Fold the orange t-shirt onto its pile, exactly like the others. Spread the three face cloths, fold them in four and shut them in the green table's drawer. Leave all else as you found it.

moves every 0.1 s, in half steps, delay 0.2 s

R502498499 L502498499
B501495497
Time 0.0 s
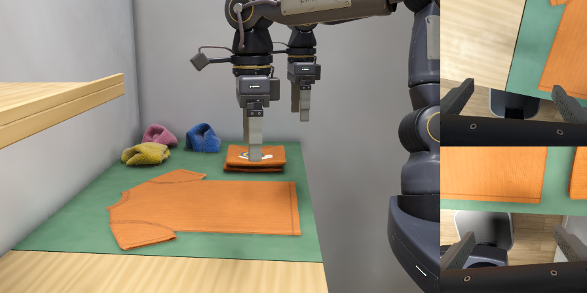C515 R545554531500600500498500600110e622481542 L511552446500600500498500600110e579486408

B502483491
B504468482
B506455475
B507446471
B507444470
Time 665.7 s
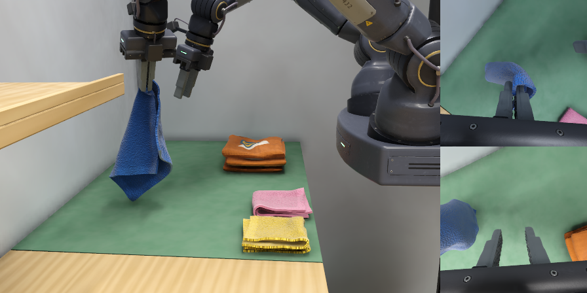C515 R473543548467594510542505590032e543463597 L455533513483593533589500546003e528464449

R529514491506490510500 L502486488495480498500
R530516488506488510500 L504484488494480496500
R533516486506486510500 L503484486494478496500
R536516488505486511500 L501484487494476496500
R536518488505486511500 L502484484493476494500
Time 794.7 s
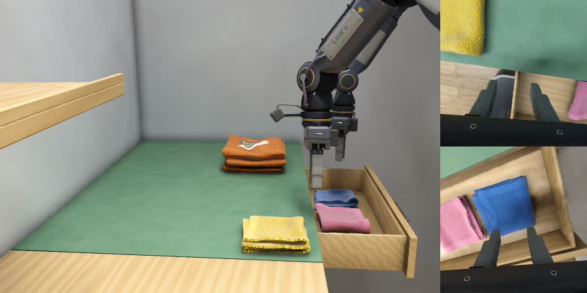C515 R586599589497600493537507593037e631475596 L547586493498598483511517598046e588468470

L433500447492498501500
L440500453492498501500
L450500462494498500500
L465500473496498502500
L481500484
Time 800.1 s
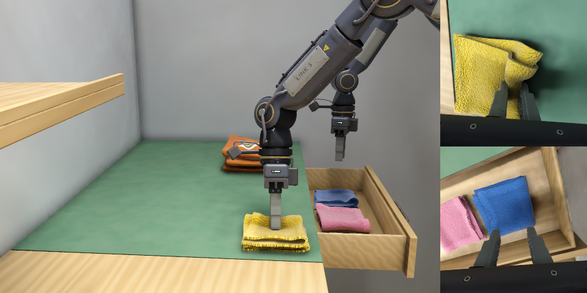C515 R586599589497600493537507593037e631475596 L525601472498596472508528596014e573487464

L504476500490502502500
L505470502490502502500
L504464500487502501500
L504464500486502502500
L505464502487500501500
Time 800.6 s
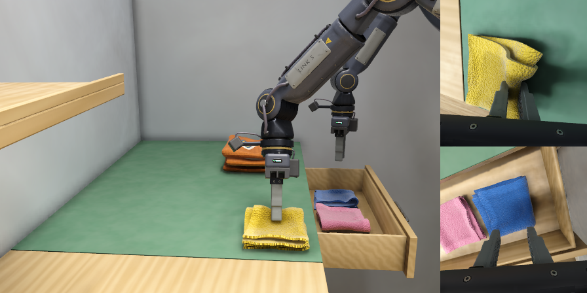C515 R586599589497600493537507593037e631475596 L525595473496594466509535593013e576485467

L505464502490500502500
L508462503490502502500
L510460503487502501500
L512460504487502501500
L515462505487500501500
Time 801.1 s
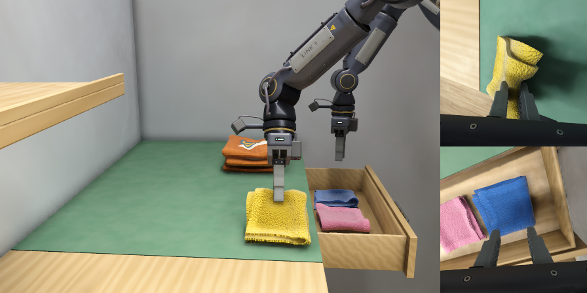C515 R586598589497600494537507593037e631475596 L526586474495590456509544589013e580481471

L519464505490500502500
L519466505490500502500
L520472507492500501500
L523482508494500500500
L527490508494500500500
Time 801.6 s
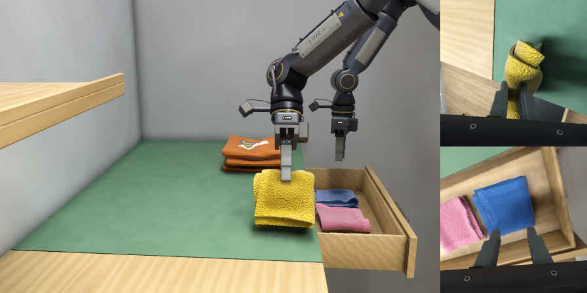C515 R586598589497600493537507593037e631475596 L530576476493585448509553584013e586477475

L532494511
L540496514496500500500
L546496518
L551498520
L556498521498500501500
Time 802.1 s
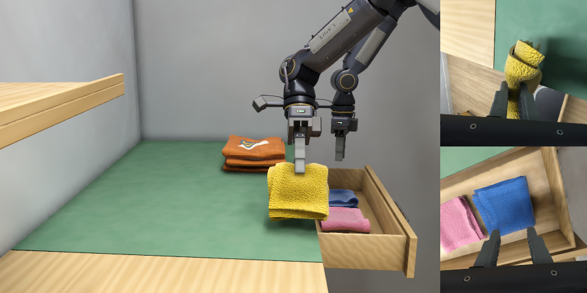C515 R586599589497600493537507593037e631475596 L538574479493583444510556582013e591474479

L556498521
L556498521497500499500
L554498521
L549498519
L542498519
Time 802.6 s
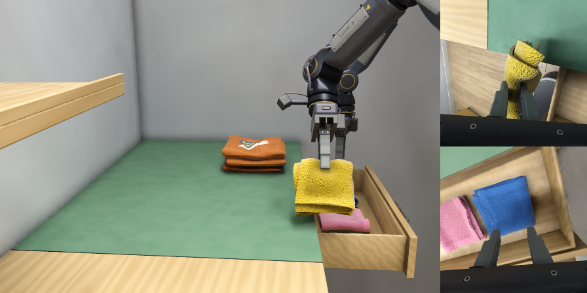C515 R586599589497600493537507593037e631475596 L553574485493582443510557581013e599471483

L537500517
L535506516
L533510517
L534514519
L531518518
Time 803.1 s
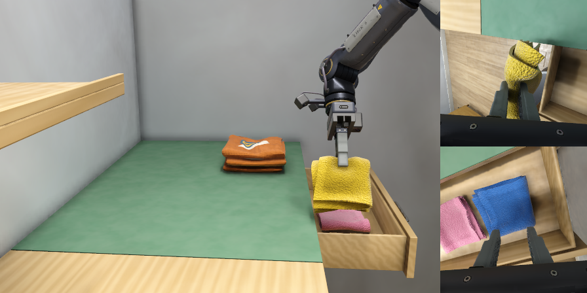C515 R586599589497600493537507593037e631475596 L563575491493582443510557581013e605469486

L528524515
L526526515503500501500
L523526514
L520528511
L514528507
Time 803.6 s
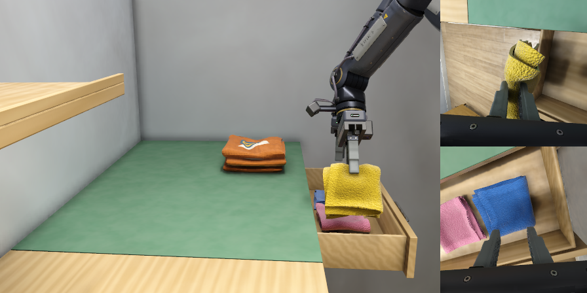C515 R586599589497600493537507593037e631475596 L570581496493583444510556582013e608472490

L509528505
L506528504
L503532501
L502536499
L502536499
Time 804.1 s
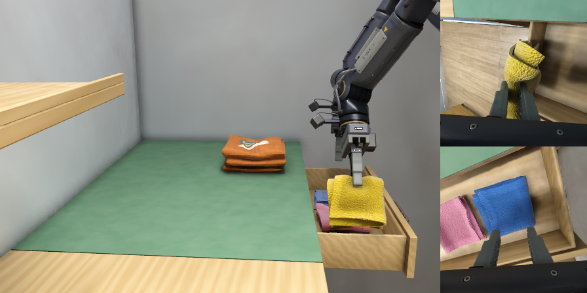C515 R586599589497600493537507593037e631475596 L573589498493583444510556582013e608478494

L503536501
L503536501
L503534501
L503530501502500499500
L503526501
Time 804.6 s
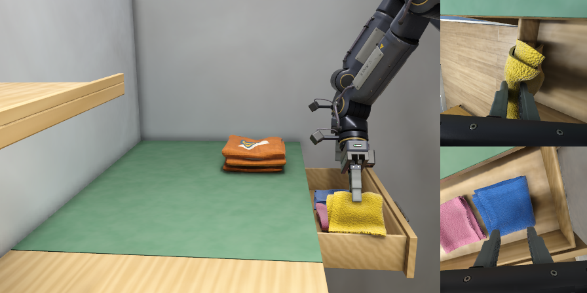C515 R586599589497600493537507593037e631475596 L573599499493583444510556582013e607486497

L502524504504500500500
L502524506504500500500
L503524507504500500500
L504524509506500500500
L502522510506500500500
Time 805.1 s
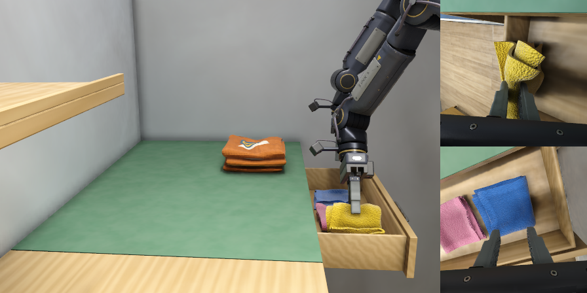C515 R586599589497600493537507593037e631475596 L573607500493584447510554584013e605491498

L502520514508500499500
L503522518508500499500
L505522517511500500500
L504520520511500500500
L504520520511500500500
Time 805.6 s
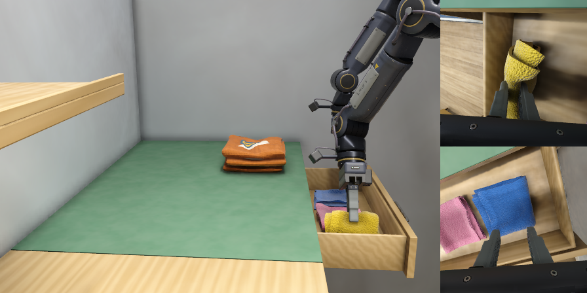C515 R586599589497600493537507593037e631475596 L574613504494587452510549587013e604496499

L504522520512500497500
L504522520513500499500
L504520520513500499500
L504520520513500499500
L504520520513500499500
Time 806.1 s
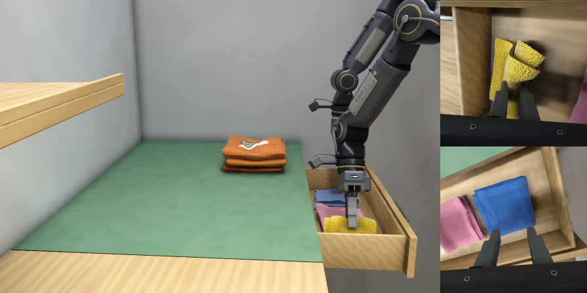C515 R586599589497600493537507593037e631475596 L574619510495592461511540591013e603499499

L504518520513500499500
L504518520513500499500
L503516518512500497500
L503516518510500498500
L503514518511500500500
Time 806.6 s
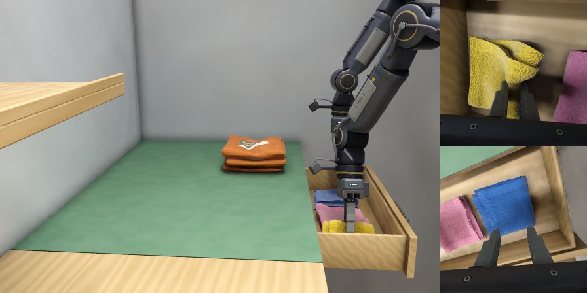C515 R586599589497600493537507593037e631475596 L575624516496595470511530595013e601502498

L504514516511500500500
L503512514510500498500
L502508510
L502504504504500500500
hold
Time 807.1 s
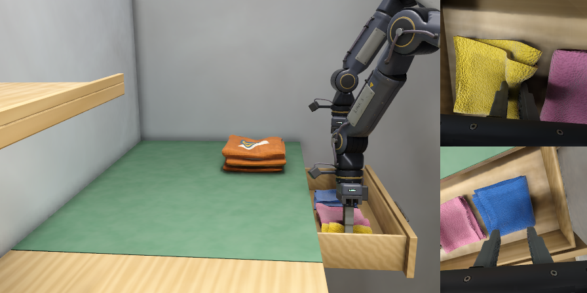C515 R586598589497600493537507593037e631475596 L575628520497597478511522597013e599504498

hold
L501498497500500500500
hold
hold
hold
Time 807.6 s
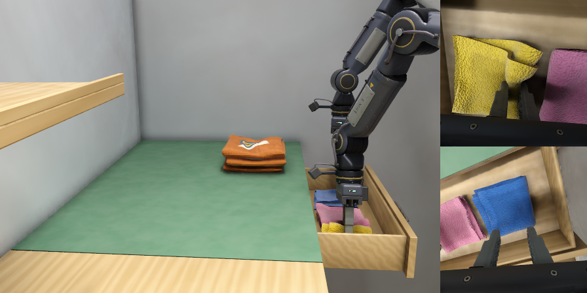C515 R586599589497600493537507593037e631475596 L576628521497598478511522597013e599505498

L500502500
L500502500502500499504
hold
L502500499504500500509
hold
L500500500502500499510
hold
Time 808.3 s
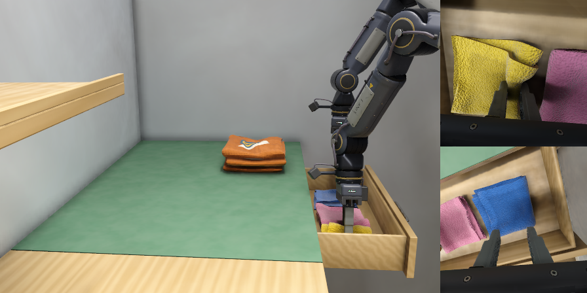C515 R586599589497600493537507593037e631475596 L576628521497598479511521597015e599505498

L501498497500500500497
hold
L500498500500502500504
hold
L502498499502500499511
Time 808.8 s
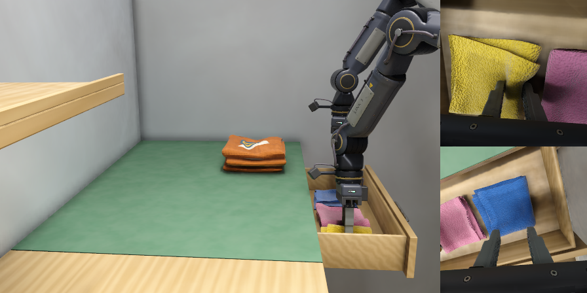C515 R586599589497600493537507593037e631475596 L576628521498598480511520597026e599504497

L502498499
L502498499502500499504
hold
L502498499501500502503
hold
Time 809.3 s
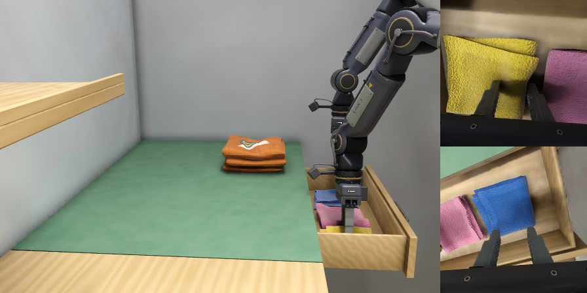C515 R586599589497600493537507593037e631475596 L575628521498598480512520597038e598504497

L501498497502500499500
L499498498
hold
L502496499
L504494498503500501500
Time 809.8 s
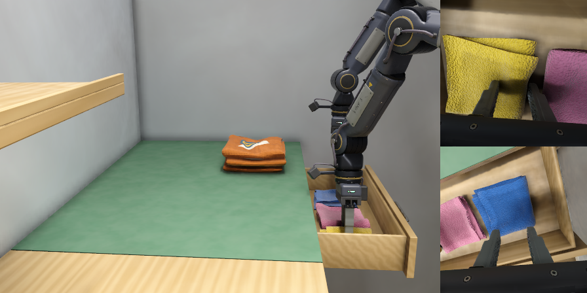C515 R586599589497600493537507593037e631475596 L575628521498598481512519598041e598504497

L502492499
L501488497502500499500
L501486497504500498500
L501486497
L501486497503500501500
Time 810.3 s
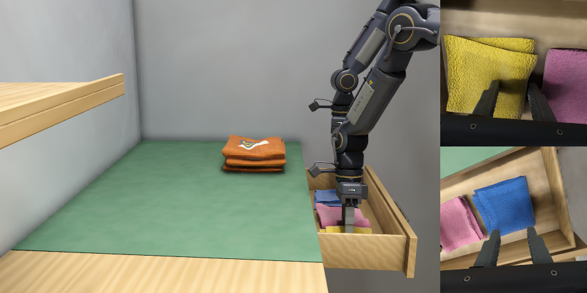C515 R586599589497600493537507593037e631475596 L576627521498598483512518598041e598502496

L499484498503500501500
L501486497504500500500
L501488497
L501490497502500499500
L502492499
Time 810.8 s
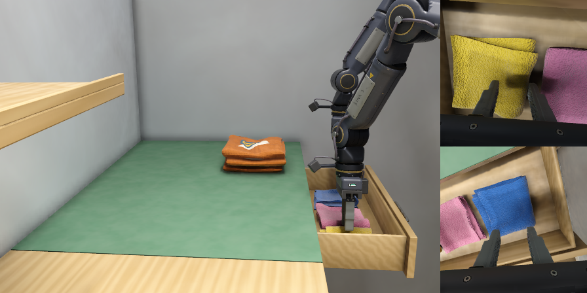C515 R586599589497600493537507593037e631475596 L575623521498599486512514598041e597498495

L502496499
hold
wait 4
L499500498
hold
hold
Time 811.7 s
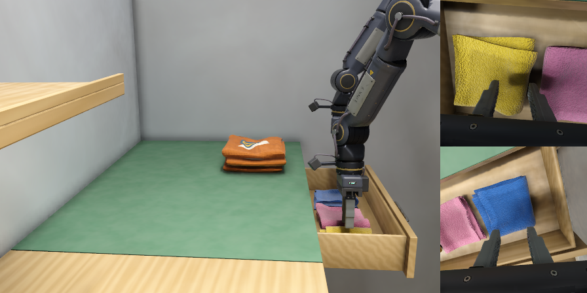C515 R586599589497600493537507593037e631475596 L575622521499599487512514598041e597496494

hold
L500472496504500500503
L499446492508500499500
L496428491513500499500
L494424490512500497500
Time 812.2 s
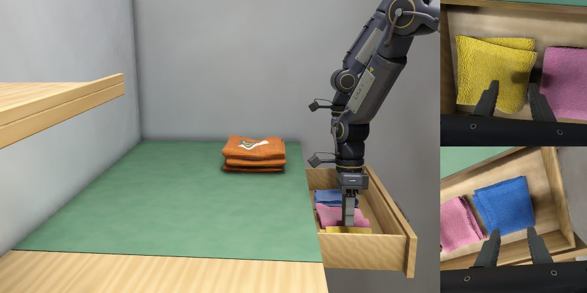C515 R586599589497600493537507593037e631475596 L575618521498599489512512599041e597494494

L489422489509500496500
L485420489507500495500
L480420487504500494500
L472424485503500492500
L474436489503500492500
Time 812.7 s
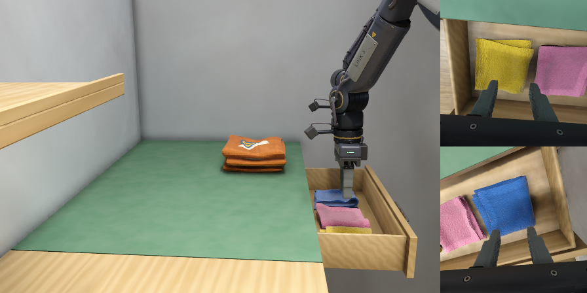C515 R586599589497600493537507593037e631475596 L572598519501600497512503599044e594476483

L479452491503500492500
L489472494
hold
hold
hold
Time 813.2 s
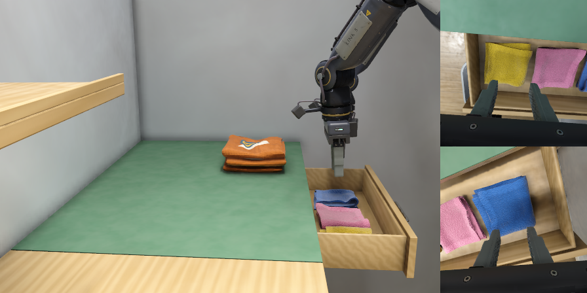C515 R586599589497600493537507593037e631475596 L566586516507600500512499599044e590468472

R507496495498508501500 L500496489
R512494493496514500500 L498492479501498502500
R518494491494518500500 L495488472500498504500
R517494489493522499500 L494486470500500504500
R520494490493524499500 L494486468
R520494490493526499497 L491486463502500504500
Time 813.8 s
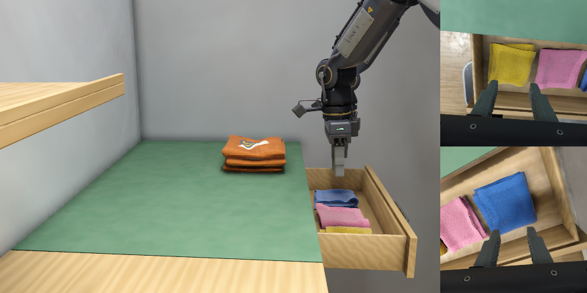C515 R588598588497600491545510589037e633474596 L566585513506600499512500599044e590466471

R521494489491526499500 L491486461500500504500
R525492488489528500500 L491484461500500504500
R525494488489528500500 L491484461500500504500
R526494485491530499500 L492484458
R526494485492528501500 L492484460502500504500
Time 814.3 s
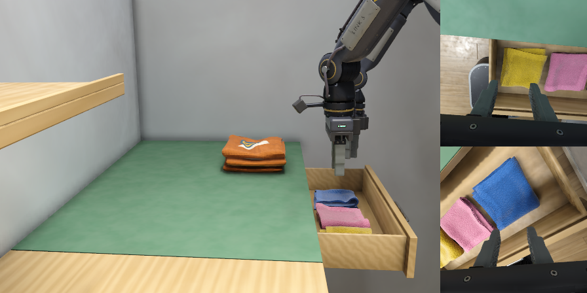C515 R593597585495599484565516575034e638472597 L563581504502600500512500599044e591461465

R528496484492528501500 L492486460
R530498484490526502500 L493486462
R531498485491526504497 L492488464
R537498485491528506500 L492488464
R546500479491530506500 L492486464
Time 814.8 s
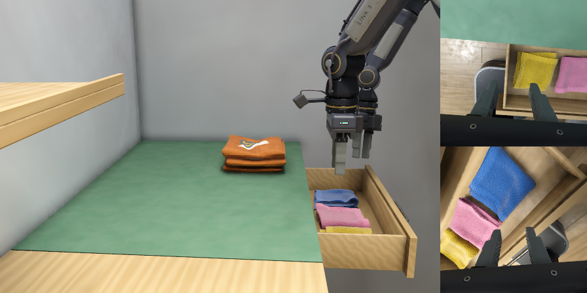C515 R600596582489597478582522554034e644470597 L561577494500600500512500599044e591456457

R549502478492530507500 L495488465
R554504478490532508500 L493488466498502501500
R556504477491532510500 L495488465
R556504477491530510500 L495488465500502500500
R557506475493530509500 L492488464
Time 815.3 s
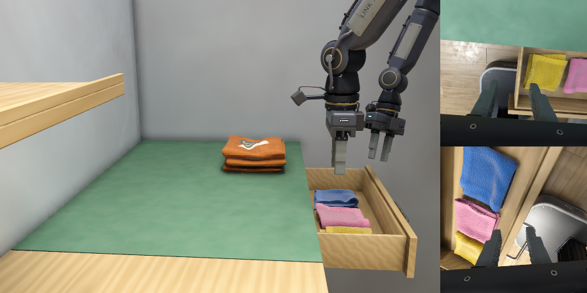C515 R612597577477594475591530527034e658470598 L558574485500600500512500599044e591453451

R554508474493528509496 L493488466500502500500
R549508472495526509500 L495488465500502500500
R541508475495524509500 L495488465500504500500
R533510474496518506500 L492490464
R524512475498512505500 L493490462500502500500
